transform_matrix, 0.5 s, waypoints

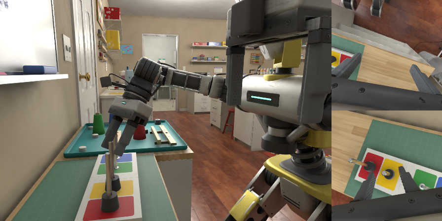R 509 -35 129, 47 21 -86, 41 -91 0, 53. L 340 253 268, 0 0 -100, 0 100 0, 110. Base. Camera 535 459 304, -30 -94 -18, -95 31 0
right matrix: 0.781 0.407 0.473 0.509 0.348 -0.913 0.211 -0.035 0.518 0.000 -0.855 0.129; gripper: 0.053
left matrix: -1.000 0.000 -0.001 0.340 0.000 1.000 0.000 0.253 0.001 0.000 -1.000 0.268; gripper: 0.110
base: 0.000 0.000 0.000

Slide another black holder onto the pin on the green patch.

right matrix: 0.816 0.304 0.491 0.486 0.259 -0.953 0.159 -0.131 0.516 -0.002 -0.857 0.178
left matrix: -1.000 0.000 0.000 0.340 0.000 1.000 0.000 0.253 0.000 0.000 -1.000 0.269
